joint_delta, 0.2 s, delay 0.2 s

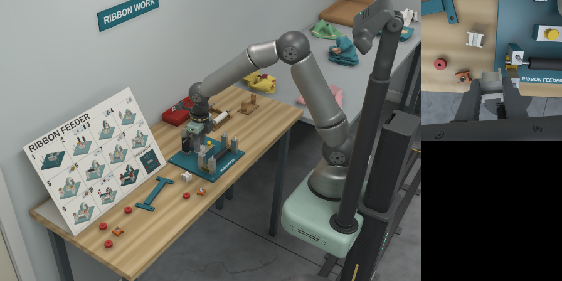R joints -17 25 1 107 0 48 10, 504 149 155, 0 1 -100, 15 -99 -1, 25. Torso joints 558. Base. Camera -328 1265 1174, 47 -67 -58, -81 -58 1

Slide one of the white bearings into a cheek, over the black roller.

R527519477545512439521494
